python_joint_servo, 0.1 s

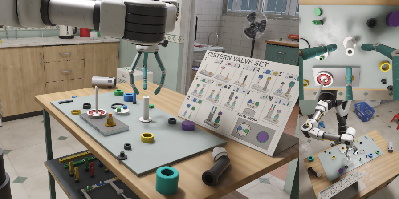R joints 84 57 -80 97 -94 94 -13, 521 -262 934, 0 0 -100, -60 -80 0, 64, tips 0 -38 199, 33 19 200, -33 19 199. Torso joints 345. Base. Camera -203 -1025 1240, 66 68 -31, 72 -69 3
arm.servo_j([1.469, 1.002, -1.392, 1.700, -1.647, 1.637, -0.234])
arm.gripper.move(0.064)
arm.move_thumb(0.000, -0.038, 0.199)
arm.move_index(0.033, 0.019, 0.200)
arm.move_middle(-0.033, 0.019, 0.199)
torso.move(0.345)
base.move(0.000, 0.000, 0.000)

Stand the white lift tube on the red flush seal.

arm.servo_j([1.460, 1.003, -1.395, 1.701, -1.654, 1.626, -0.234])
arm.gripper.move(0.057)
arm.move_thumb(0.000, -0.033, 0.199)
arm.move_index(0.029, 0.016, 0.200)
arm.move_middle(-0.029, 0.017, 0.199)
